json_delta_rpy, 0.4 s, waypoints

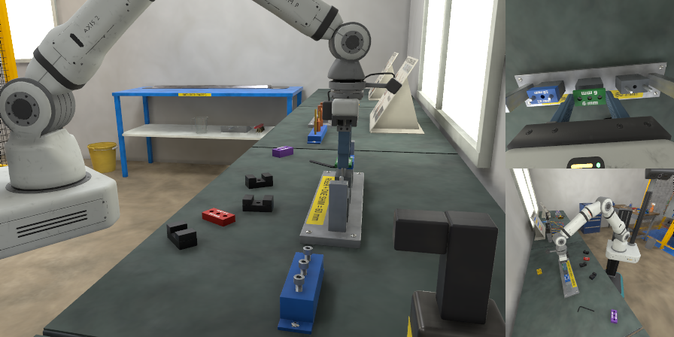R 504 -426 103, 0 1 -100, -83 -56 0, 59. Base. Camera -192 -951 323, 63 73 -27, 75 -66 -2

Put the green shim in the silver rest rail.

{"arm": {"position": {"x": 0.4, "y": -0.1, "z": -19.1}, "grip": 0.44}, "base": {"forward": -0.1, "left": 0.0, "turn_left": 0.0}}
